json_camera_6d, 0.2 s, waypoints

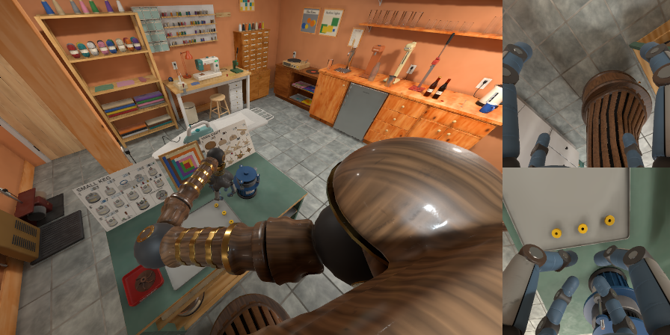R -158 148 959, 0 70 72, 27 -69 67, 41, tips 0 -31 178, 30 0 178, 0 30 178, -30 0 178. L -465 928 387, -1 70 72, -76 -47 45, 195, tips 0 110 179, 110 0 179, 0 -110 179, -110 0 179. Base. Head -36 46. Camera 1791, 0 -70 -72
{"right": {"position": [-0.158, 0.148, 0.959], "rotation": [-0.962, -0.192, 0.193, 0.272, -0.690, 0.671], "gripper": 0.041, "thumb": [0.000, -0.031, 0.178], "index": [0.030, 0.000, 0.178], "middle": [0.000, 0.030, 0.178], "ring": [-0.030, 0.000, 0.178]}, "left": {"position": [-0.465, 0.928, 0.387], "rotation": [-0.655, 0.540, -0.529, -0.756, -0.473, 0.452], "gripper": 0.195, "thumb": [0.000, 0.110, 0.179], "index": [0.110, 0.000, 0.179], "middle": [0.000, -0.110, 0.179], "ring": [-0.110, 0.000, 0.179]}, "base": [0.000, 0.000, 0.000], "head": [-0.629, 0.800]}

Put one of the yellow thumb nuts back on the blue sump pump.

{"right": {"position": [-0.162, 0.174, 0.979], "rotation": [-0.972, -0.170, 0.162, 0.235, -0.696, 0.679], "gripper": 0.023, "thumb": [0.000, -0.025, 0.176], "index": [0.022, 0.000, 0.175], "middle": [0.000, 0.023, 0.175], "ring": [-0.023, 0.000, 0.175]}, "left": {"position": [-0.465, 0.928, 0.387], "rotation": [-0.655, 0.540, -0.529, -0.756, -0.473, 0.453], "gripper": 0.195, "thumb": [0.000, 0.110, 0.179], "index": [0.110, 0.000, 0.179], "middle": [0.000, -0.110, 0.179], "ring": [-0.110, 0.000, 0.179]}, "base": [0.000, 0.000, 0.000], "head": [-0.629, 0.800]}
